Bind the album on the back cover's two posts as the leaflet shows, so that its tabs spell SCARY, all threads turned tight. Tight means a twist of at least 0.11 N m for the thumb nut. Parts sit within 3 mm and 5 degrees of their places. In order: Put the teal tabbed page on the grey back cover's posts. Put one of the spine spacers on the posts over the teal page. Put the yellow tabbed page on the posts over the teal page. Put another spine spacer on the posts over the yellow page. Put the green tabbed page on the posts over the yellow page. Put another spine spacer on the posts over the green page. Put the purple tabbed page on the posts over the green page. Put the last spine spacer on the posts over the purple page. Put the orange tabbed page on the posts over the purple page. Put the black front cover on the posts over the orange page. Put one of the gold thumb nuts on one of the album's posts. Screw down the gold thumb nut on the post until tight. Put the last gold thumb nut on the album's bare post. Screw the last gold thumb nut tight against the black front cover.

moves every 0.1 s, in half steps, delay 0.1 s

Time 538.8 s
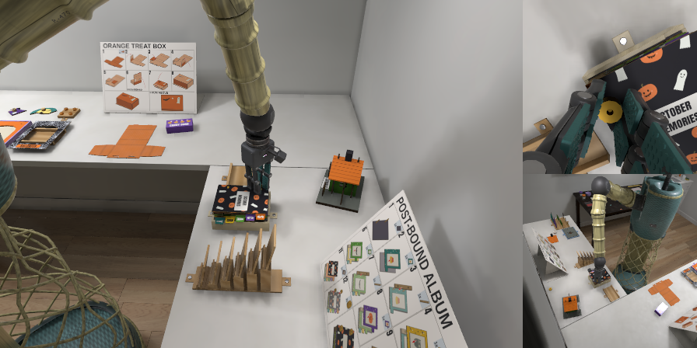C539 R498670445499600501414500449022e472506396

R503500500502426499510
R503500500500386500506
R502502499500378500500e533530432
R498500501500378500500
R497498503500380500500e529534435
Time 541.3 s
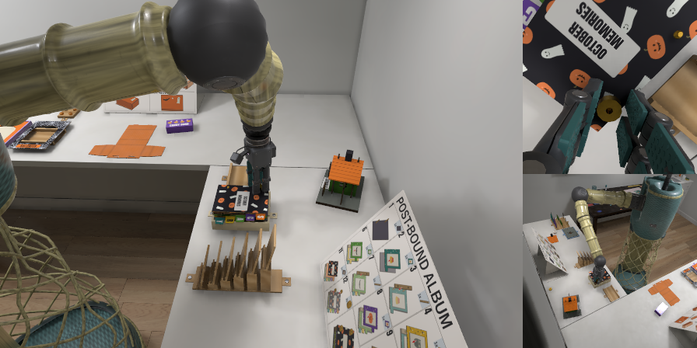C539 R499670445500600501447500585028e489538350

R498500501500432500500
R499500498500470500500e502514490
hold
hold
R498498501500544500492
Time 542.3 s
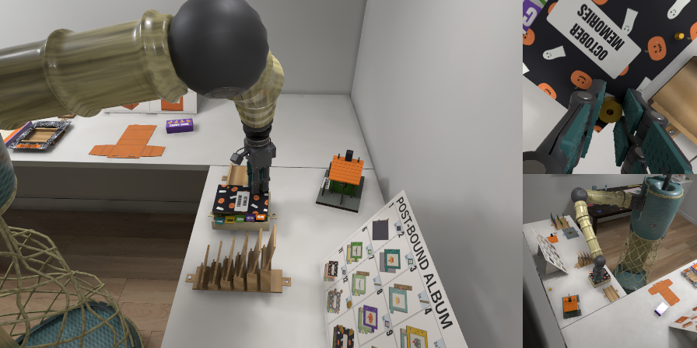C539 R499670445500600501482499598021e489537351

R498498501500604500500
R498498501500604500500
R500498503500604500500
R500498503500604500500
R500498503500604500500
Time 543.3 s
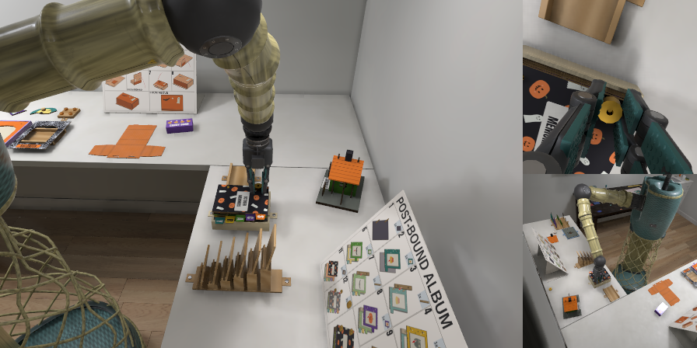C539 R498670445500600501598500481021e487528360

R501498502499606498500
R501498502500608500500e489472533
R501498502502608499500
R501498502499608498500
R501498502499610498500
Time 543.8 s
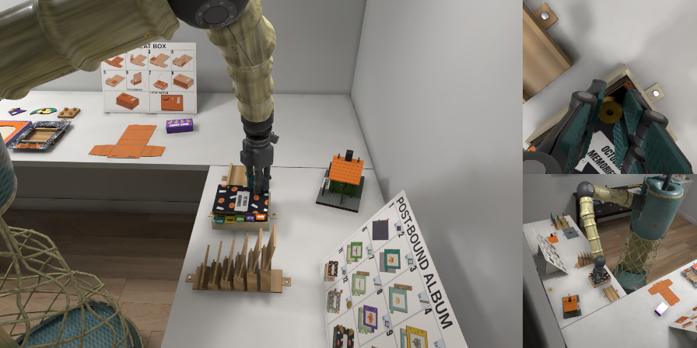C539 R498670445500600501538501408021e484521368

R500498503499612498500
R501498502499616498500
R501498502500618500500
R501498502499620498500e471460567
R501498502499620498500
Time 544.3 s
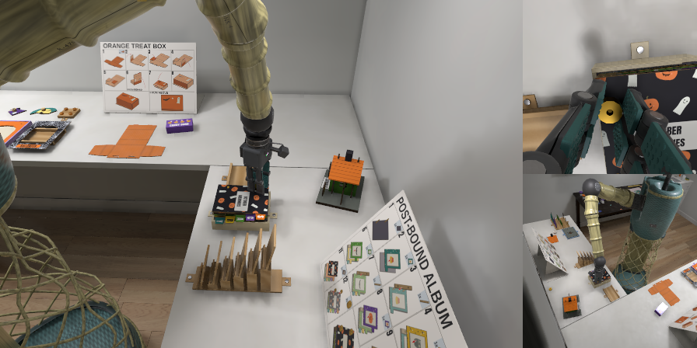C539 R498671445499600501438501422021e479513382

R501498502499574498500
R501498502499484498500
R500498500500412500510
R500498500501384502507e527532437
R500498500503382500500
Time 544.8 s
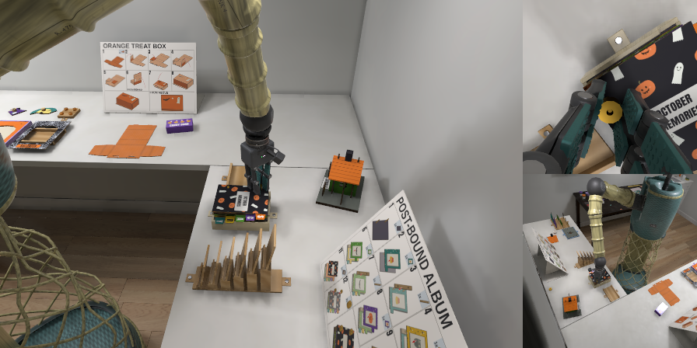C539 R498670445500600500436500423026e480514379

R498500501502384499500
R497500503500388500500
R498500501500390500500
R500500500500392500500
R500500500500394500500
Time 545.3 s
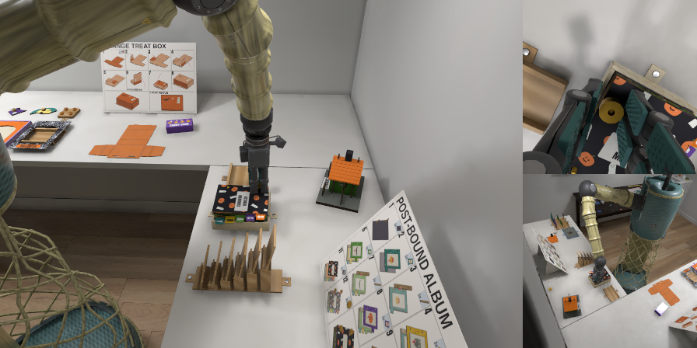C539 R498670445500600501535500406028e485523366

R498500501500394500500
R498500501500394500500e508522475
R498498501500394500500
R497500500500394500500
R497500500501394502500
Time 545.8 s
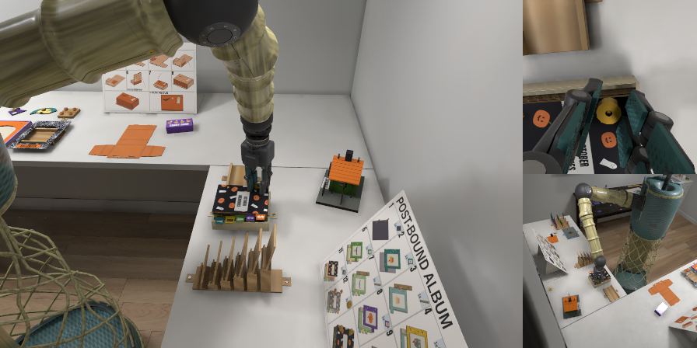C539 R499670445501600500597499477028e487529359

R500500500501392502500
R500498500500394500500e508530472
R498500501500410500500
R498500501500450500500
hold
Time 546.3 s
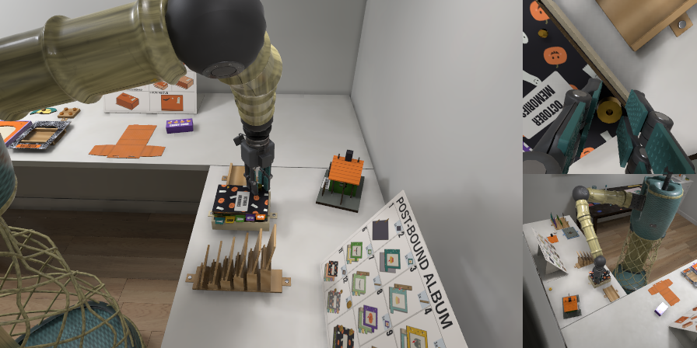C539 R499670445500600501579499562028e488535353

hold
hold
R499500498
hold
R499500498
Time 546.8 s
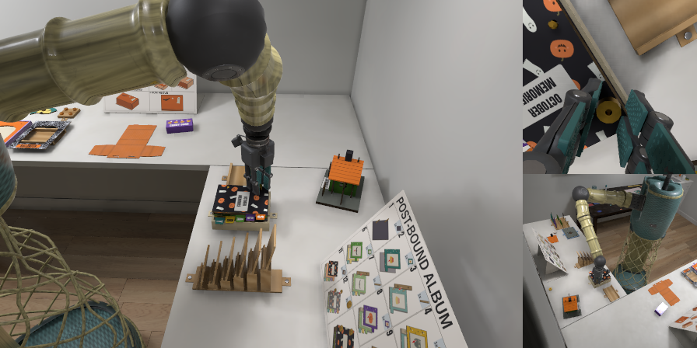C539 R499670445500600501578499563028e488535353

hold
hold
R499498498500534500491
R499498498500566500500
R499498498500580500500
R500498500500578500500
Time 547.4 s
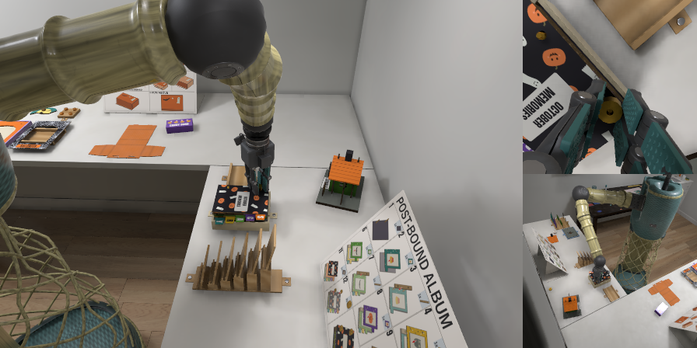C539 R498670444500600501593500536021e488533354

R500498500500564500500
R500498500499548498500
R500498500499538498500
R500498500500536500500
R500498500500538500500
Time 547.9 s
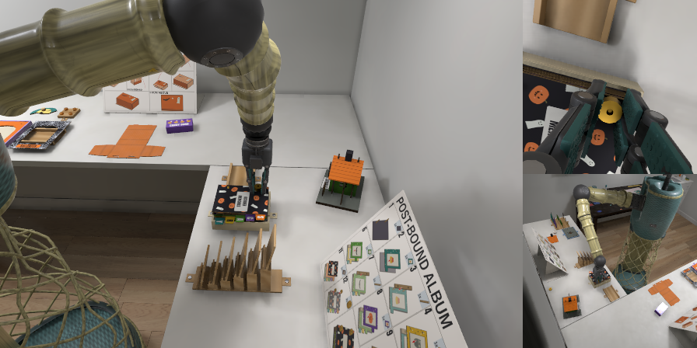C539 R498670444500600501599500486021e488531356

R500498500500538500500
R500498500500538500500
R500498500500538500500
R500498500499536498500
R500498500499536498500
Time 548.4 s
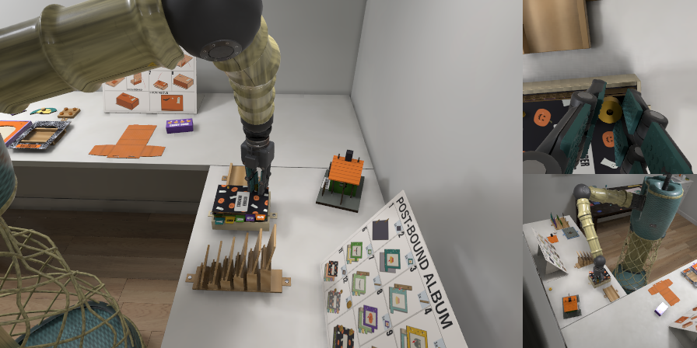C539 R498670445500600501588501452021e487530358

R500498500500538500500
R500498500500538500500
R500498500500538500500
R500498500500538500500
R500498500499538498500
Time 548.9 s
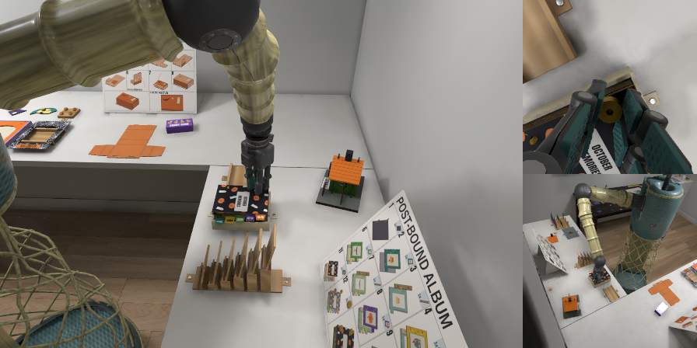C539 R498670445500600501566501425021e487528359

R500498500499536498500
R500498500500536500500
R500498500500538500500
R500498500500538500500
R500498500500538500500
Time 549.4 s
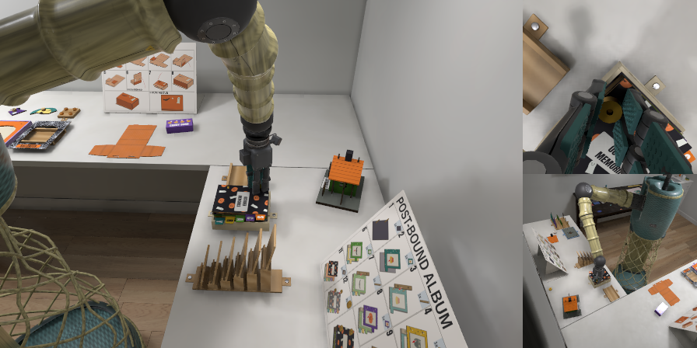C539 R498670445500600501536501407021e486526362

R500498500499538498500
R500498500499536498500
R500500500500536500500
R500500500500538500500
R500500500500538500500
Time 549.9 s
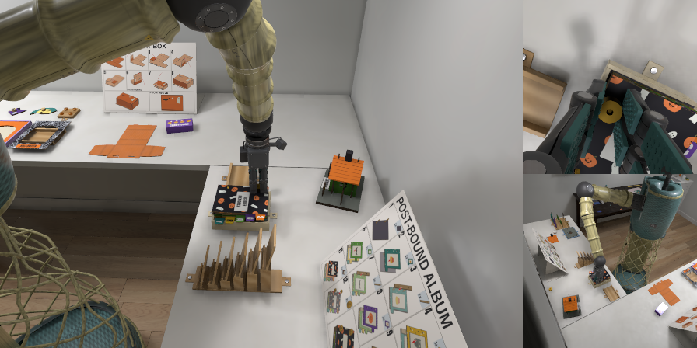C539 R498670445500600501502501400021e485523365

R500498500499538498500e493484519
R500498500499538498500
R500498500500538500500
R500498500500536500500
R500498500500536500500
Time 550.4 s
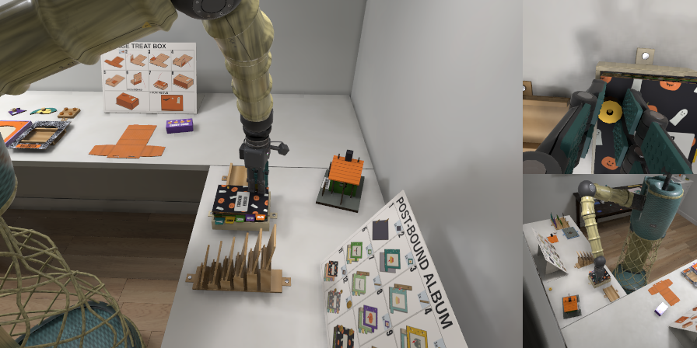C539 R498670445500600501467501406021e484521368

R500498500499538498500
R500500500499538498500
R500500500500536500500
R500498500500538500500
R500498500500538500500
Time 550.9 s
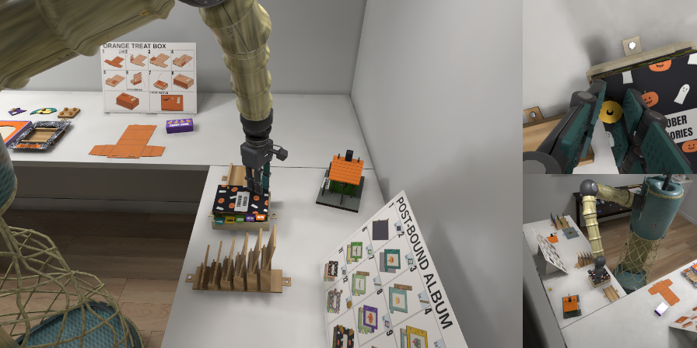C539 R498670445500600501437501423021e482518373

R500500500499538498500
R500500500499538498500e489484528
R500500500500538500500
R500500500500536500500
R500500500500536500500
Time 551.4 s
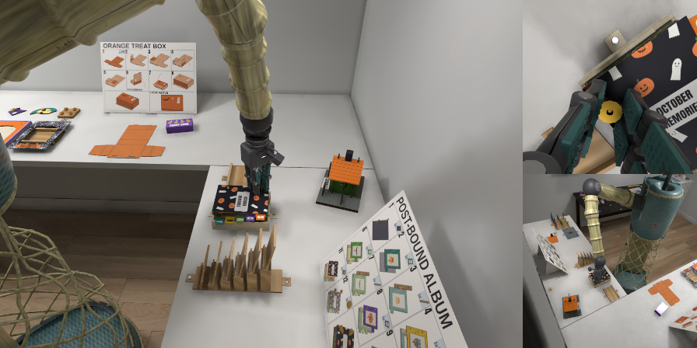C539 R498671445500600501413501450021e480514378

R500500500500538500500
R500498500499536498500
R500498500499522498500
hold
hold
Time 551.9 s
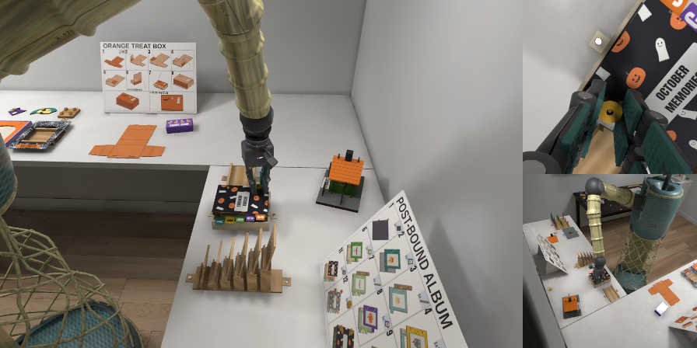C539 R498671445500600501403500475021e479512382

hold
hold
R500500500500464500507
R500500500500426500500
R499500498500402500500
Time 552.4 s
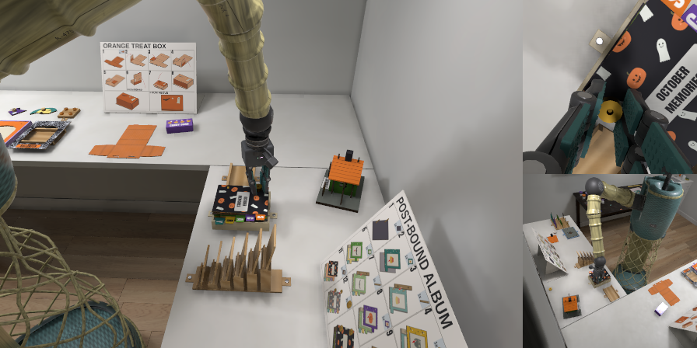C539 R498671445500600501409501458028e480515378

R500498500500394500500
R498498501500390500500e517532456
R497500503500390500500
R498500501500390500500
R500500500500392500500
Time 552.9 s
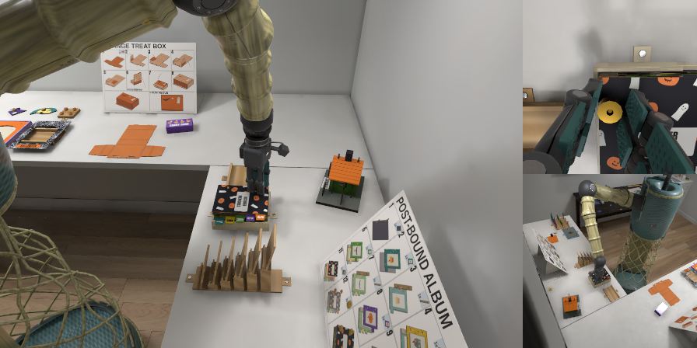C539 R498670445500600500485500401028e485523366

R499500498500394500500
R497500500500394500500
R498498501500394500500
R498498501500394500500
R500500500501394502500
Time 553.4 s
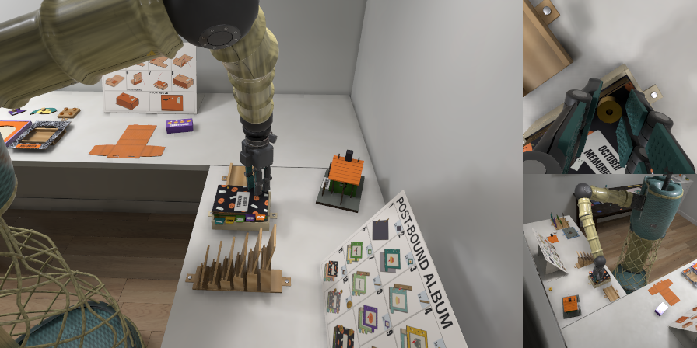C539 R498670445501600500575500433028e487529358

R500500500500394500500
R500500500500394500500
R498500501500394500500e506526474
R497500500500394500500
R499498498500394500500
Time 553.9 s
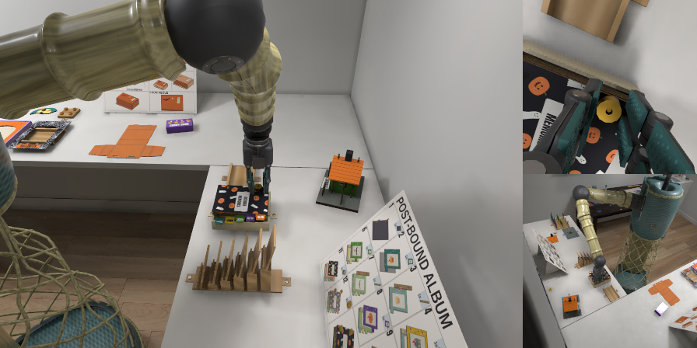C539 R499670444501600501597499525028e489536352

R500498500500394500500
R500500503500394500500
R498500501500396500500
R498498501500404500500
R498498501500424500500
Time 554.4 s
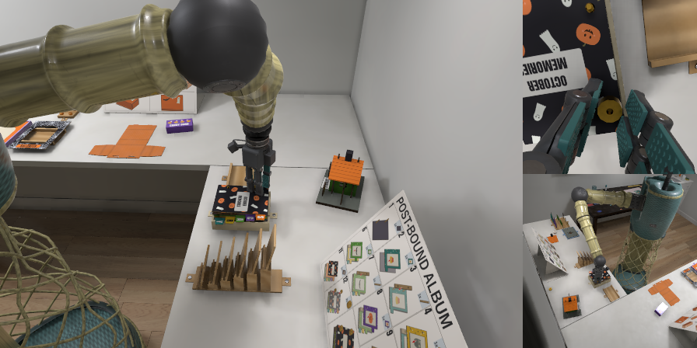C539 R499670444501600501534499594028e489538350

R498500501500460500500
R498500501500488500500
hold
hold
hold
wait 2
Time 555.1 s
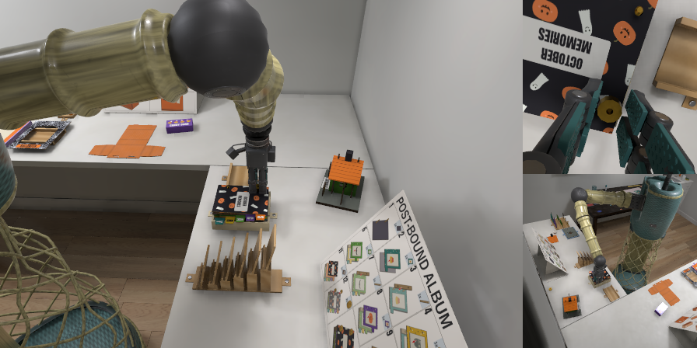C539 R499670445500600501508499600028e489539349

R498498501
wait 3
R500500500500538500491
R500500500500576500500
R500498500500594500500e493466532
R500498500500600500500
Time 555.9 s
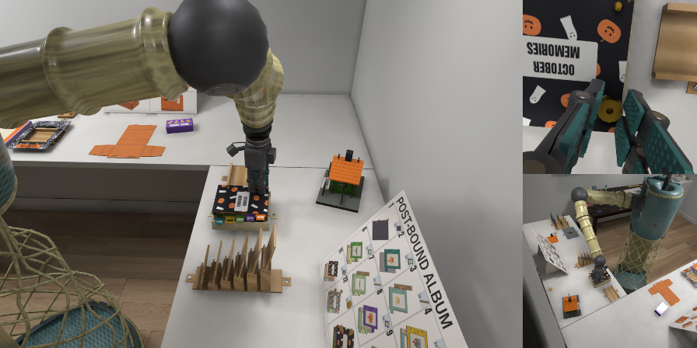C539 R499670445500600501543499590021e489536352

R500498500499602498500e492468528
R500498500500604500500
R500498500500604500500
R500498500500604500500
R500498500500604500500
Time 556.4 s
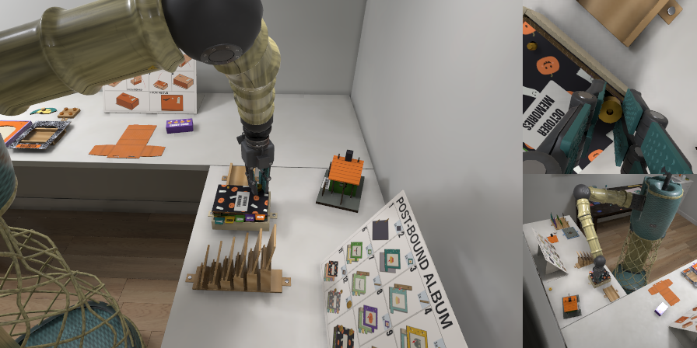C539 R498670445500600501598500518021e487530358

R500498500499606498500
R500498500499606498500e491472532
R500498500500608500500
R500498500500608500500
R500498500500608500500e487468540
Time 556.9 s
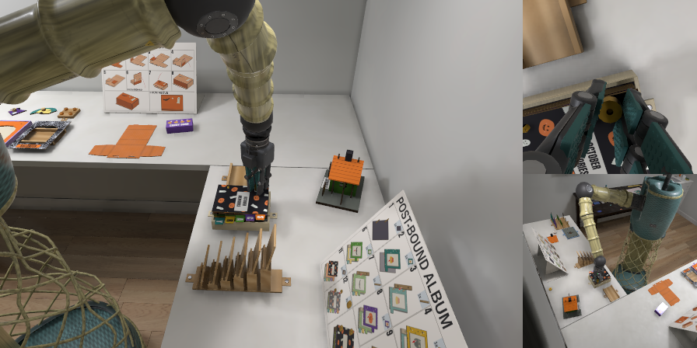C539 R498670445500600501569501428021e485524365

R500498500499610498500
R501498502499612498500
R501498502500614500500
R502498499500612500500
R502498499499612498500
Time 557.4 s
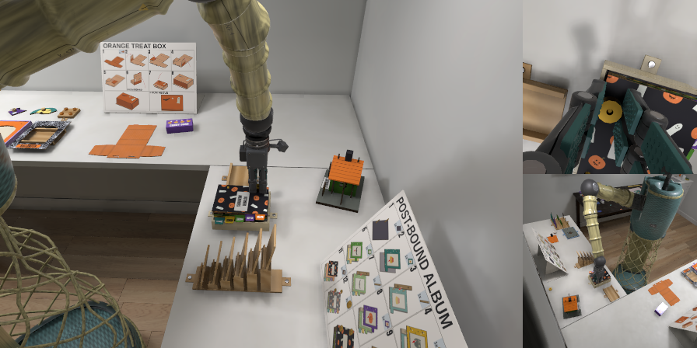C539 R498671445500600501473501404021e481515377

R500498500499614498500e469462569
R498500501500480500497
hold
hold
hold
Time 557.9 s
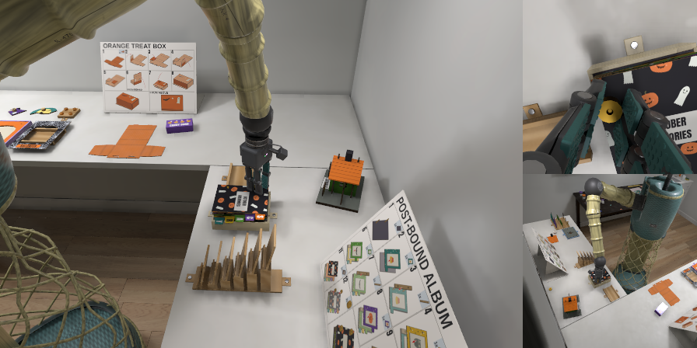C539 R498671445500600501452501412021e480514378

hold
R498500501500500500490
R500500500500500500490
R500500500500502500490
R500500500500508500500
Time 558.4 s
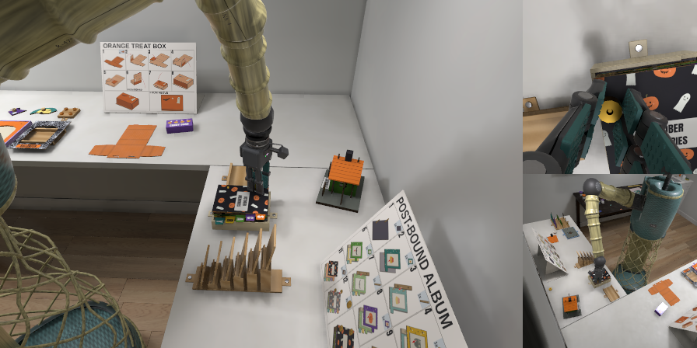C539 R498671445500600501453501412020e480515378

R500500500500514500500
R500500500500516500500
R500500500500516500500
hold
R500500500499504498500
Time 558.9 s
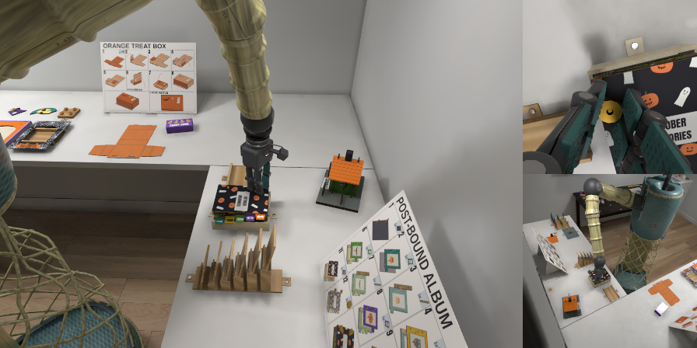C539 R498671445499600502443501418020e480514379

hold
hold
R500500500500516500500
R500500500500530500500
R500500500500524500500
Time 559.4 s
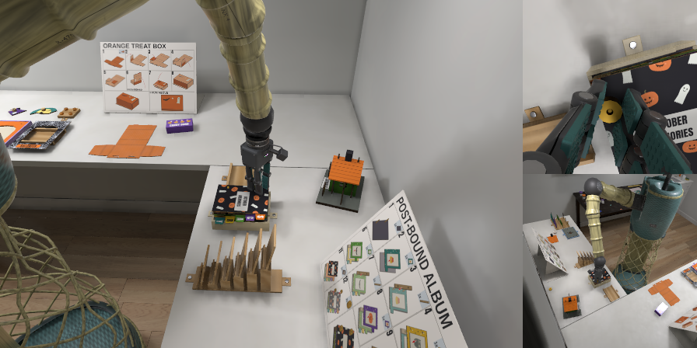C539 R498671445500600502437501422020e479513381

hold
hold
R500498500500512500500
R500498500500522500500
R500498500499518498500
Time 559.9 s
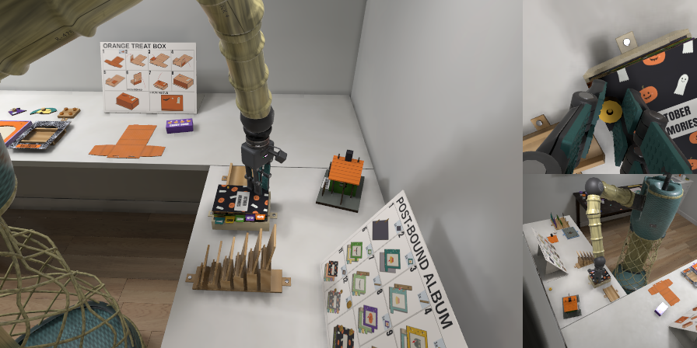C539 R498671445500600502428501430020e478512382

hold
hold
R500500500500502500512
hold
R500498500500500500500
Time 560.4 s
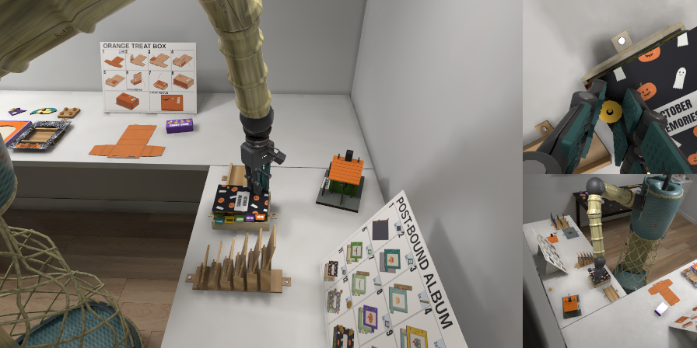C539 R498671445500600501425501434026e478511383

hold
hold
hold
R498500501500500500478
hold
hold
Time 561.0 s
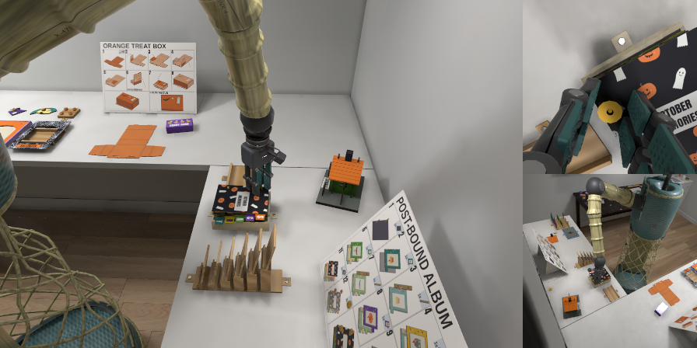C539 R498671445500600501425501434027e478511383

R500500500
hold
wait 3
R500500500500506500500
R500500500500514500500
R500500500500520500500
